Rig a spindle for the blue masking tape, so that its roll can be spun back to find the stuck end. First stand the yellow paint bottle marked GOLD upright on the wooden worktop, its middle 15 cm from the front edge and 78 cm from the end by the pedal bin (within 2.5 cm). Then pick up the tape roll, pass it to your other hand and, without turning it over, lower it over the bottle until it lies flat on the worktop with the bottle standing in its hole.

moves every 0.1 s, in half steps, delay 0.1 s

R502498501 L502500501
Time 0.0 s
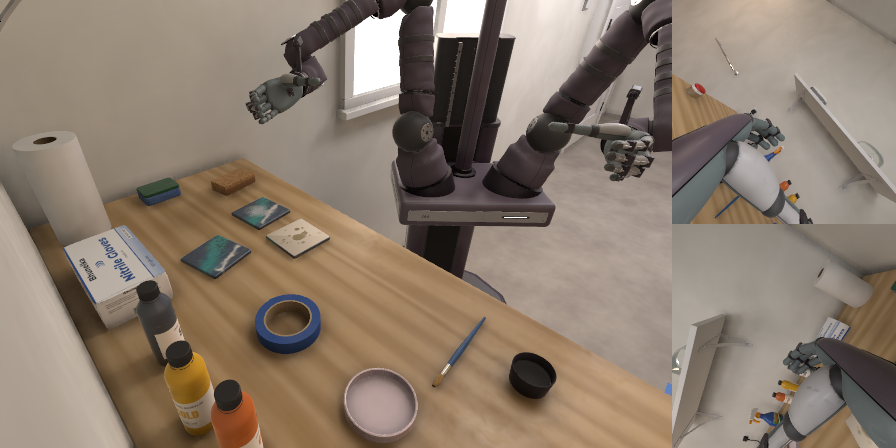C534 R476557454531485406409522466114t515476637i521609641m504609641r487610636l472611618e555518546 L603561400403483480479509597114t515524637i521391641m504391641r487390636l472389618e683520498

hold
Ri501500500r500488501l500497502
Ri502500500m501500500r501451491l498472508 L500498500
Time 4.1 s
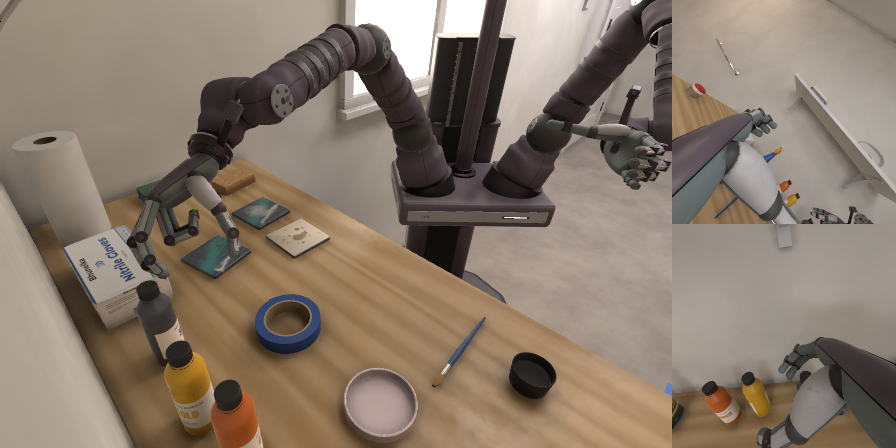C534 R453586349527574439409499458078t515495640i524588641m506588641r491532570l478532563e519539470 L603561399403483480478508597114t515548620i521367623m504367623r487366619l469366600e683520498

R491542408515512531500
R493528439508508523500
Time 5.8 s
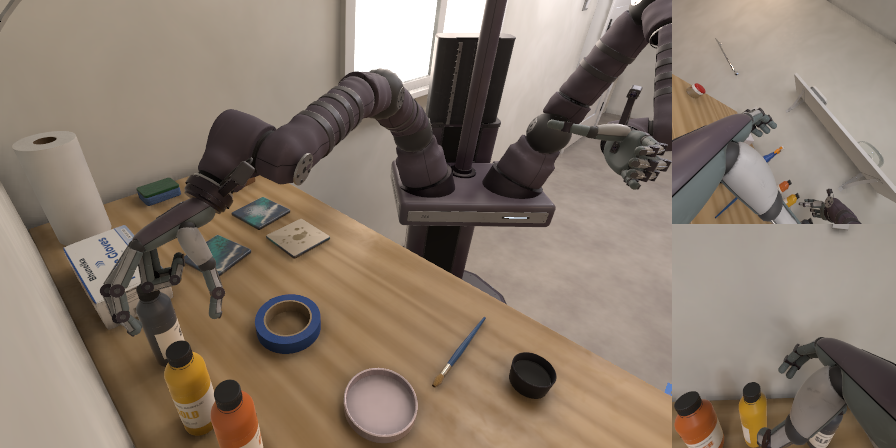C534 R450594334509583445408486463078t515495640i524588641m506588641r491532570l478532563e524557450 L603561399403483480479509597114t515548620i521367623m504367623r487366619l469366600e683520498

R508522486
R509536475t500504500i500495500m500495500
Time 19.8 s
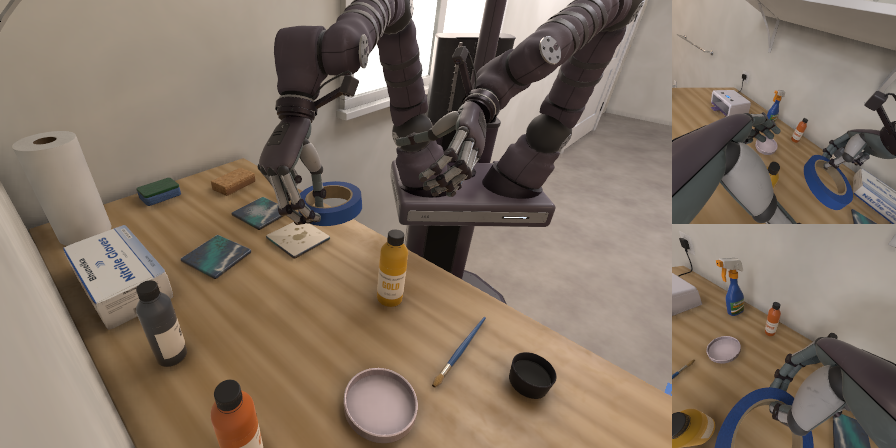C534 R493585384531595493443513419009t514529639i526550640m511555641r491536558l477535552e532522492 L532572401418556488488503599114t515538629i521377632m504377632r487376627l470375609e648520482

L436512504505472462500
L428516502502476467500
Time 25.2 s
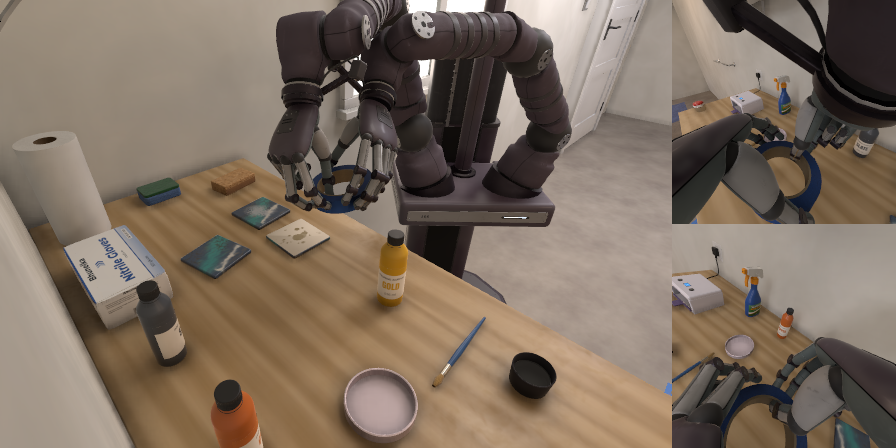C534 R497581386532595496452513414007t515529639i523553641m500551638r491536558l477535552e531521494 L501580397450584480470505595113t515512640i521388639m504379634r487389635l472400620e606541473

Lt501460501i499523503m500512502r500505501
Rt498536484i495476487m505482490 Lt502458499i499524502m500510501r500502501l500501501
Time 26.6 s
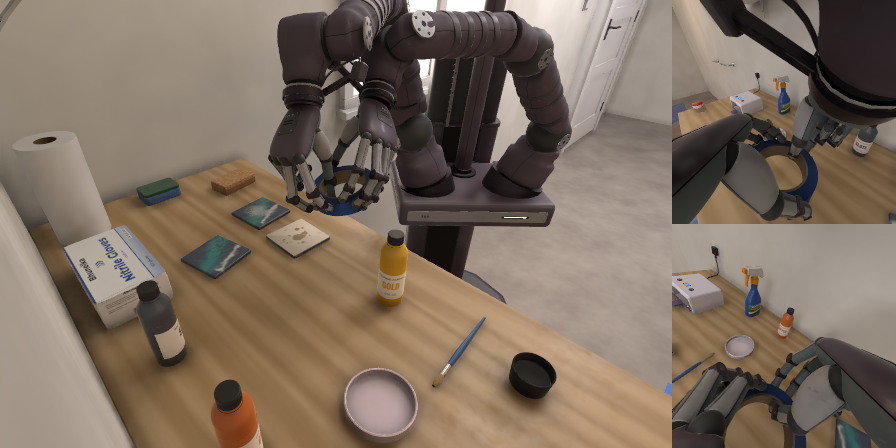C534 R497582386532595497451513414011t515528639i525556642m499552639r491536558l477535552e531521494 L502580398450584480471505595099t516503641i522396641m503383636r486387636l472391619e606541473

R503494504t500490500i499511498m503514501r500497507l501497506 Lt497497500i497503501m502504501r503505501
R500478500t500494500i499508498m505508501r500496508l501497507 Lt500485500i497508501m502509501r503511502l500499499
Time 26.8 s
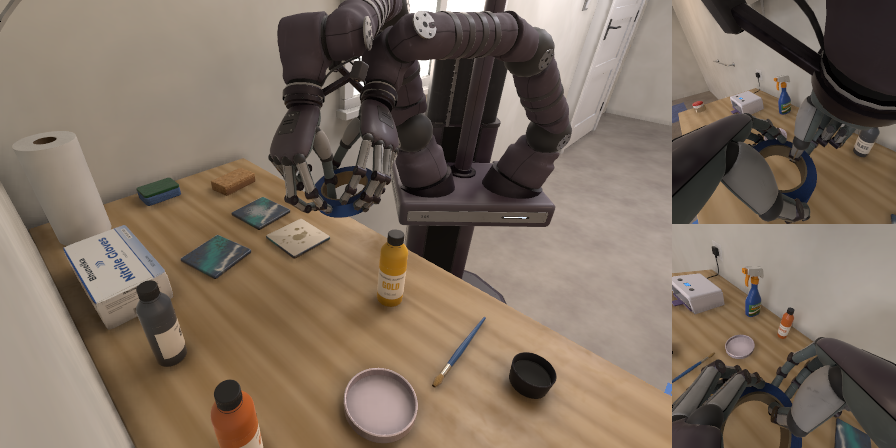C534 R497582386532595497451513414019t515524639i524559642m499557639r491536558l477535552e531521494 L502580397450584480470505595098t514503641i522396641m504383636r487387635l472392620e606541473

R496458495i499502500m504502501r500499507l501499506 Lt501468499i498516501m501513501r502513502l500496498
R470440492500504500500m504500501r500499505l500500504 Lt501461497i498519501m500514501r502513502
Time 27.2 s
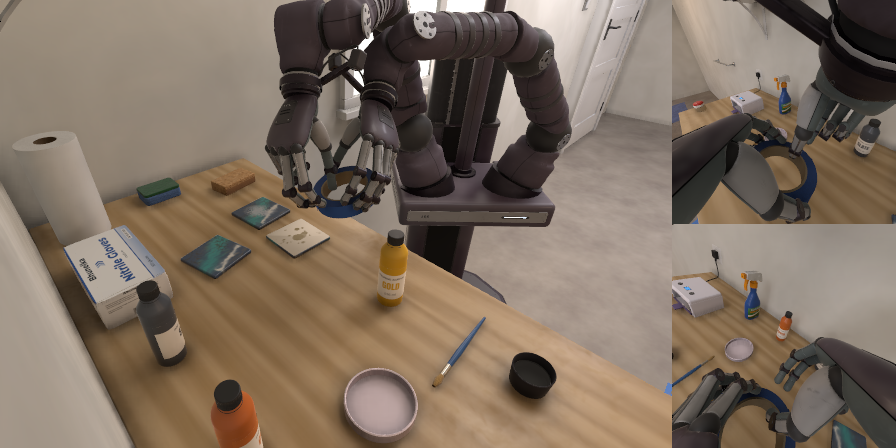C534 R496576385532595496451513414033t515518639i523567641m504565640r491533568l478532561e531522493 L502580397450584480470505595097t515502641i521396642m504384636r487387636l472392620e606541473

R387460494500518500500m501500500r500500501 L533504486495500509500t497477499i498515501m501509501r503508501l500501501
R377472496500520500500 L556508474492500514500t496486500i498511501m501507501r503508501l501500500
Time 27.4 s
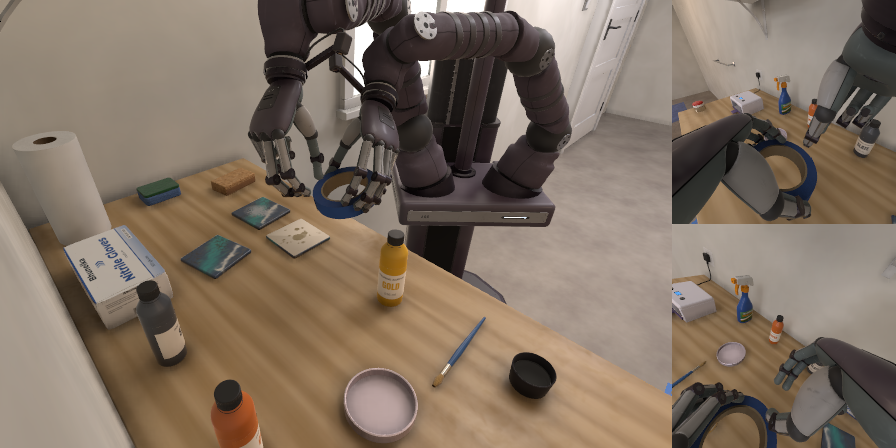C534 R488571384532595495448513416032t515518639i524565641m506566640r491532569l478532562e531523488 L502580397449584480470505595098t516502641i521395641m504383636r487386635l472391619e607541473

R380478498500520500500 L577512465491500520500t496494500i499506501m501505501r503507501
R398484498499516502500 L590516456489500524500t496499500i499502500m501504501r502506501l500499499
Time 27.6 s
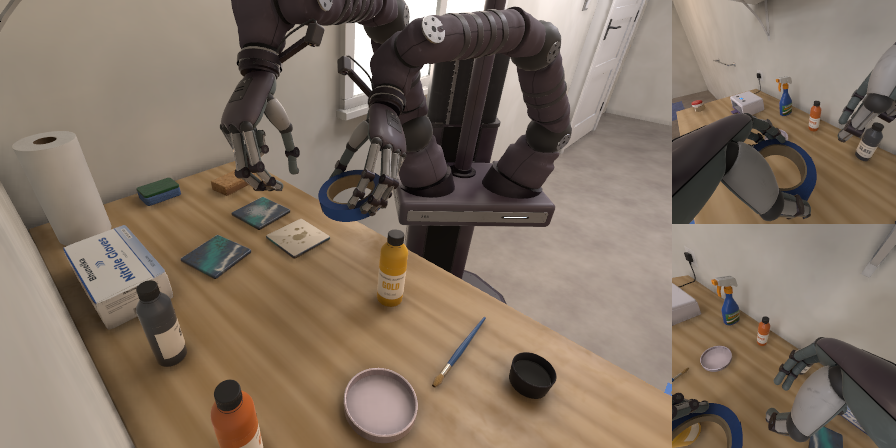C534 R478568383532595494443514419032t515518639i524565641m506566640r491532570l478532562e529527482 L506581395446582478470506595098t515502641i521395641m504382636r487386635l472392620e611537474

R425488500499512502500 L595518456489500524500t499501500i499498499m500502500r501504501
R456492501 L581516465491500520500t501490501i499504501m500507501r502509502
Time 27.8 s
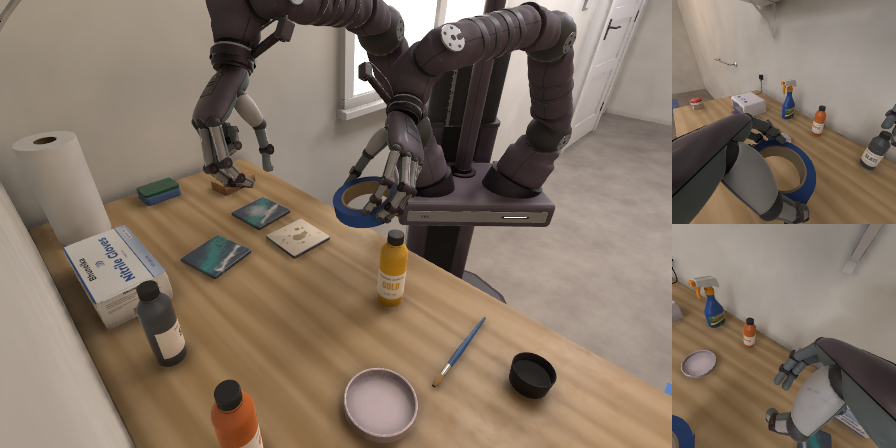C534 R468567383531595492439514422032t515518639i524565641m506566640r491532570l478532562e525532476 L513582390441577476470507595099t513504641i521397642m505383636r488387635l472392620e618533474

L565512474494500515500t502472500i499513501m500511501r502511502
L540506486497500510500t502460497i499519501m500513501r501512502
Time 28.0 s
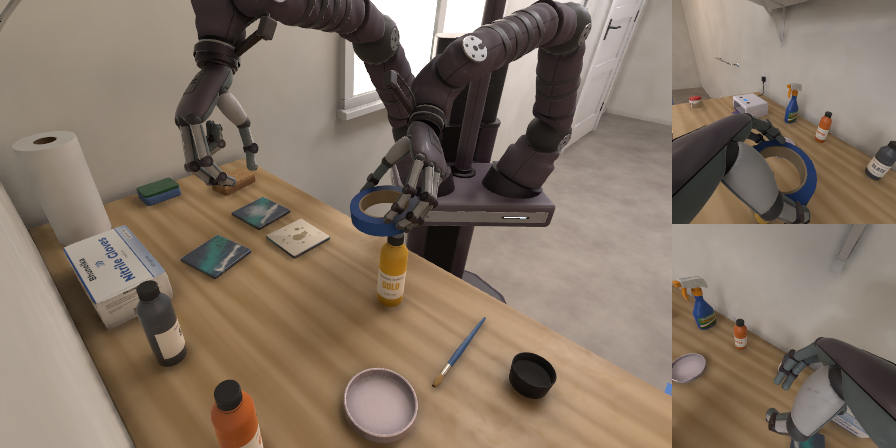C534 R463567383531595491437513423032t515518639i524565641m506566640r491532570l478532562e523535473 L520583387436572474469507595100t514505641i521397641m505384636r488388635l472394621e624529475

Li499519501m500513501r501512502
Lt499463497i499521501m500514501r502513502
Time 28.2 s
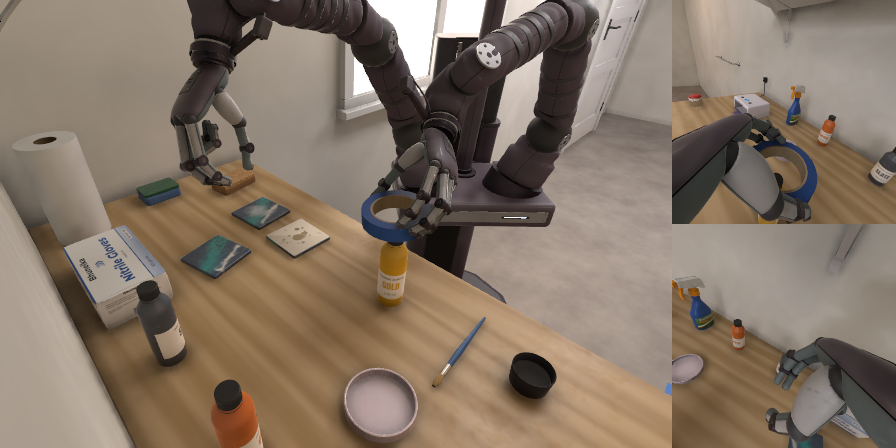C534 R462566383531595491437513424032t515518639i524565641m506566640r491532570l478532562e522535472 L523584385434570473469507595098t516503641i521396641m504384637r488388635l472394621e626528475

Lt496472499i499518502m500510501r502509502
Lt494480500i499513502m500508501r502508502
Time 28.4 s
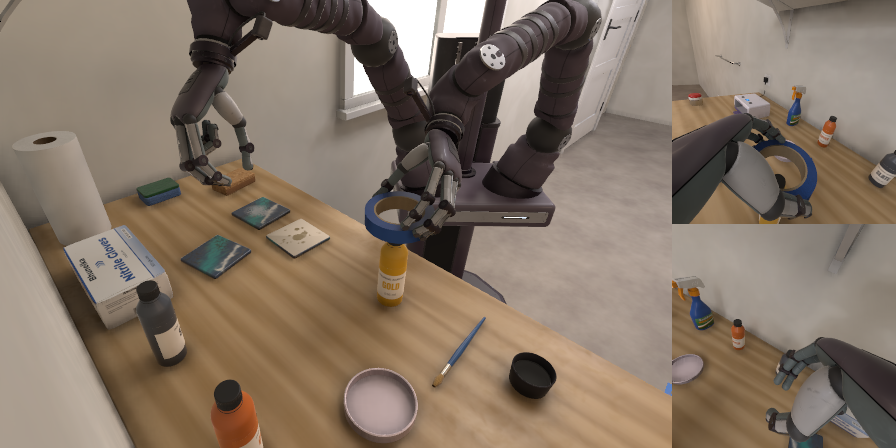C534 R462567383531595491437513424032t515518639i524565641m506566640r491532570l478532562e522535472 L524584385433569473469507595098t518502641i520395641m504383636r487387635l472393620e627528475

Lt494489500i500508501m500505500r502507501
Lt495496500i500502500m500503500
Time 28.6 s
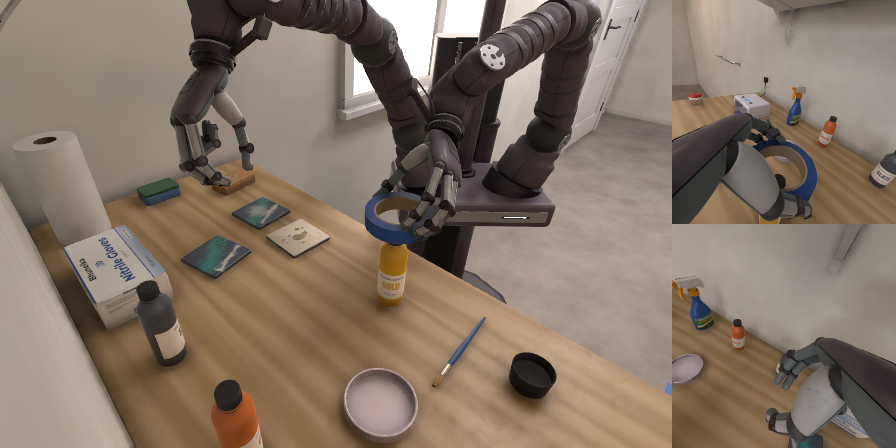C534 R462567383531595491437513424032t515518639i524565641m506566640r491532570l478532562e522535472 L524584385433569473469507595099t516503641i520396642m504383636r487387635l472393620e627528475

L504502502497500501500t499484500i500507500m500508500r502512502
L503518504494500506500t501466499i499516501m500512501r502513502e481500517
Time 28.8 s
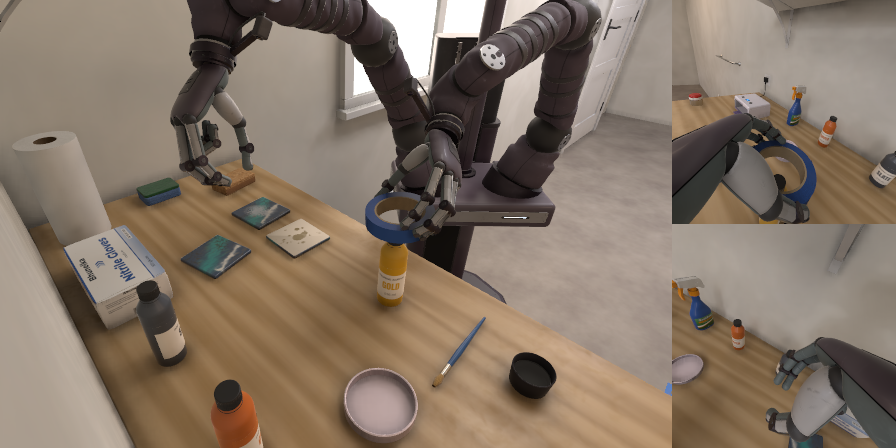C534 R462567383531595491437513424032t515518639i524565641m506566640r491532570l478532562e522535472 L524584385433569473469507595099t513504641i520397642m504384636r488387635l472393620e627528475

L502540505490500510500t502461497i499519501m500513501
L501564507491500511500r502513502
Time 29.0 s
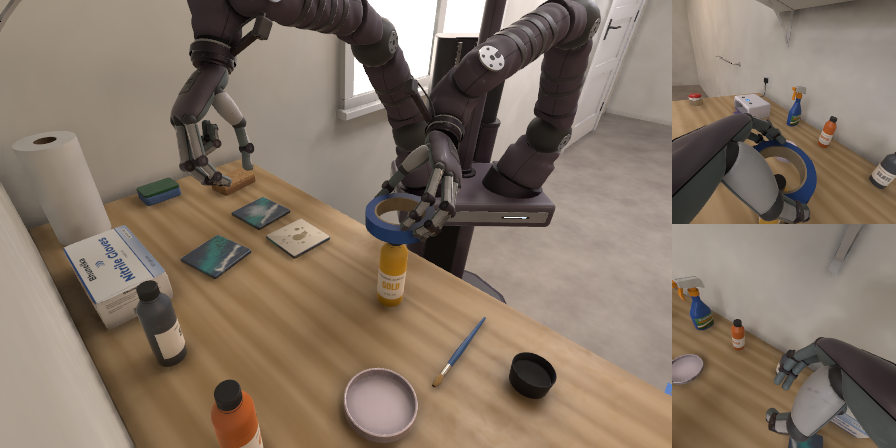C534 R462567383531595491437513424032t515518639i524565641m506566640r491532570l478532562e522535472 L524585384433568472469508595098t514503641i521397641m504384636r488388635l472394620e626528476

L501580507t499463497i499520501m500514501r502514502
L502590505t497473499i499516501m500509501r502509502l501498499
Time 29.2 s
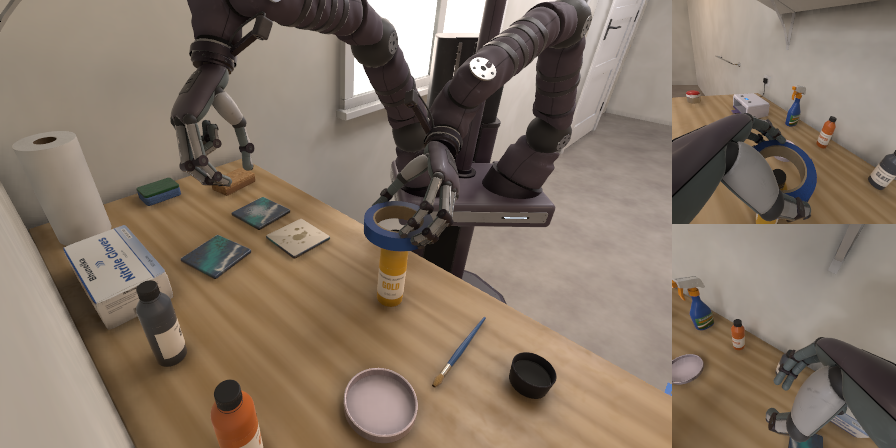C534 R462567383531595491437513424032t515518639i524565641m506566640r491532570l478532562e522536472 L524590385430565470469510594095t516501641i521397642m504384636r487387635l472393620e623528479

L503594504t495481500i500511501m500507501r502508502
L503596504t495490500i500505501m499504501r502507502e420534529
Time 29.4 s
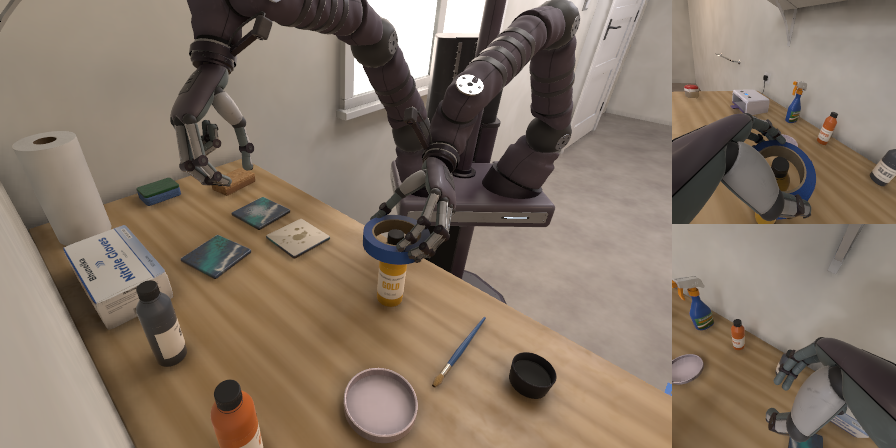C534 R462567383531595491437513424032t515518639i524565641m506566640r491532570l478532562e522536472 L524597385429564470469510594096t516502641i520397641m504384636r487387635l472393620e618529481

L502596501t497497500i500499500m499502500
L501594503t500494500i500499500m499504500r501510502
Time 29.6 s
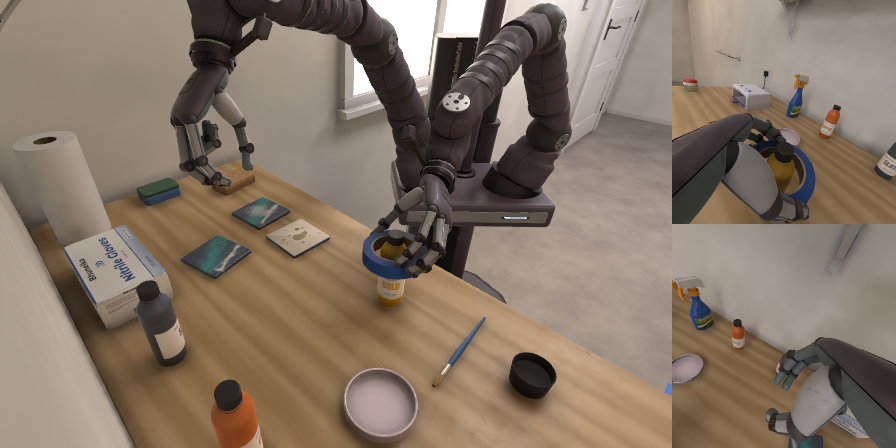C534 R462567383531595491437513424032t515518639i524565641m506566640r491532570l478532562e522536472 L524606385429564470469510594096t513503641i521399642m504385637r488387636l472392620e612532483

L504590502t501479500i500507500m500508500r501512502
L504572502t502463498i499517501m500512501r501513502l500499499e417558539
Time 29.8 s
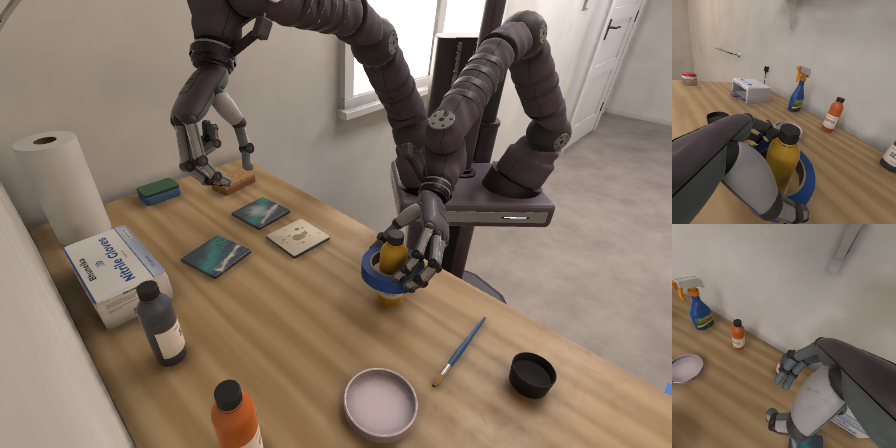C534 R462567383531595491437513424032t515518639i524565641m506566640r491532570l478532562e522535472 L523614385429564470469510594097t513504641i521398642m504385636r488388636l472392620e604536486

L504552502t501463497i499517501r502514502e448542519
L504536502t500461494i499524498m500520504r502509501l500503501e474526502
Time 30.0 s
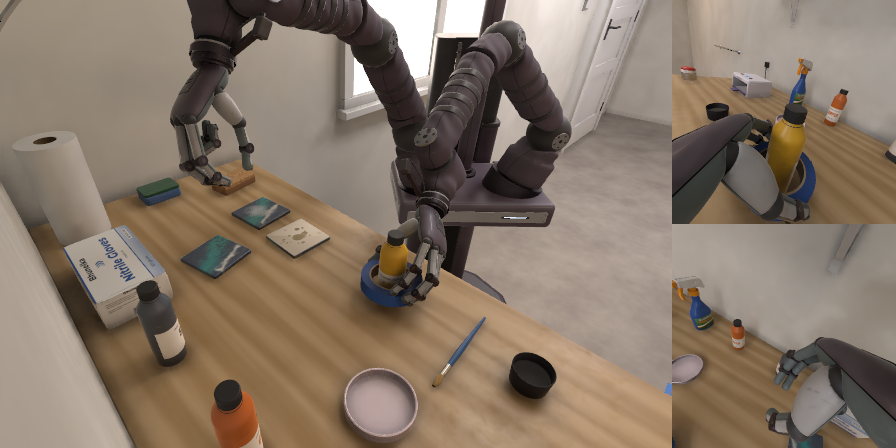C534 R462567383531595491437513424032t515518639i524565641m506566640r491532570l478532562e522535472 L523621385429564470469510595096t515502641i521398642m504385636r487388636l472393620e596541491

L504528502t498469496i500520499m500518504r502508501l500501501e484518496
L504520502t495479497i500517499m500515503r502507501
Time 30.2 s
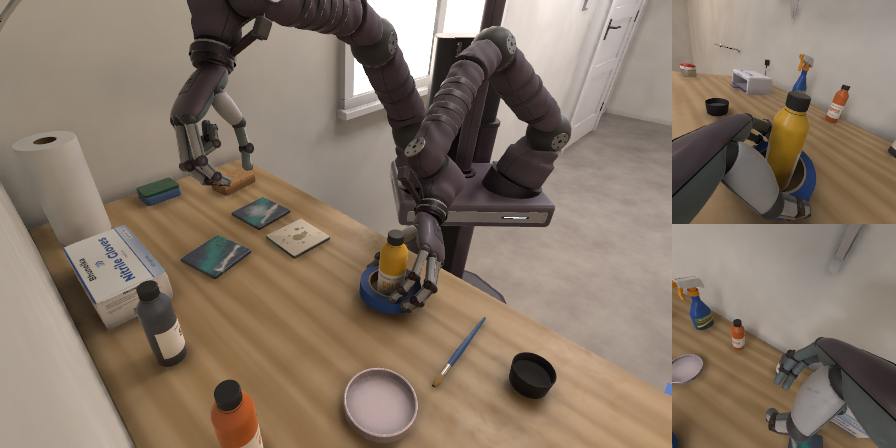C534 R462567383531595491437513424032t515518639i524565641m506566640r491532570l478532562e522535472 L523624385429564470469510594095t517501641i521397641m504384637r487388636l472394621e593543491

Lt492487498i500513500m500513502r502507501l502500500
Lt492492498i499498500m501514502r503507501
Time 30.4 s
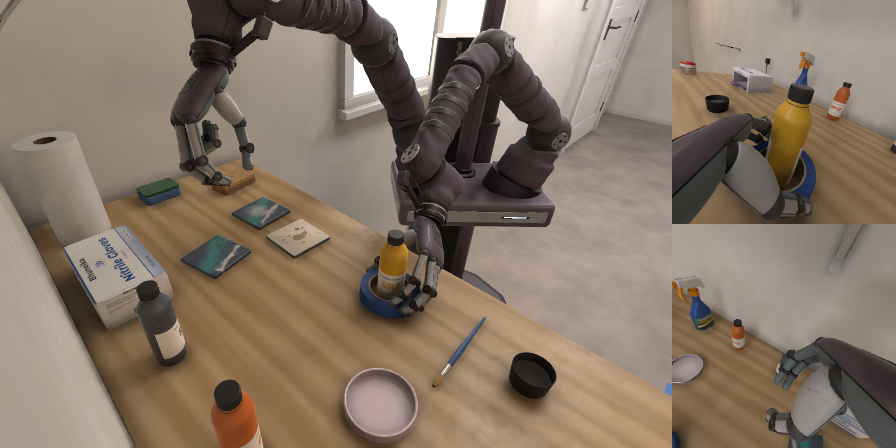C534 R462567383531595491437513424032t515518639i524565641m506566640r491532570l478532562e522535472 L523627385429564470469510594090t519499641i522405641m503383638r486385635l471392620e592544491

Lt494494498m501514502r502507501
Lt496495498r502506501l501502501
